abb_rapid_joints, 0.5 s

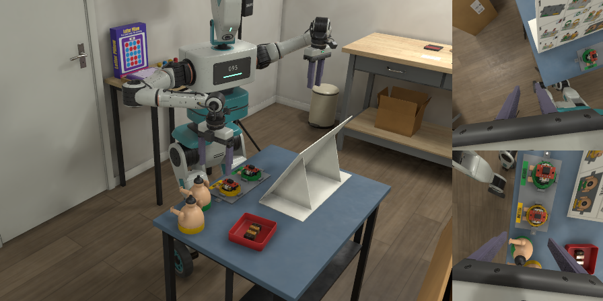R joints 99 61 -97 105 95 -90 -61, 448 -307 135, 0 0 -100, 96 27 0, 112. L joints 130 62 -98 112 -61 108 -124, 360 290 314, 0 0 -100, 6 -100 0, 42. Torso joints 362. Base. Camera 1621 -1161 979, -70 54 -47, 60 80 2
T_ROB_R: MoveAbsJ [99.4,60.7,-97.0,104.9,94.8,-89.7,-61.5], vmax, fine, tool0;
T_ROB_R: g_MoveTo 111.8;
T_ROB_L: MoveAbsJ [130.1,62.0,-97.8,111.7,-61.5,108.2,-123.7], vmax, fine, tool0;
T_ROB_L: g_MoveTo 41.7;
Set_torso [362.0];
Set_base [0.0,0.0,0.0];

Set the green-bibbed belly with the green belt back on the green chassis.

T_ROB_R: MoveAbsJ [101.7,66.9,-97.1,96.6,94.8,-93.0,-75.8], vmax, fine, tool0;
T_ROB_L: MoveAbsJ [129.9,62.1,-97.9,111.9,-61.7,108.0,-123.7], vmax, fine, tool0;
Set_torso [363.7];
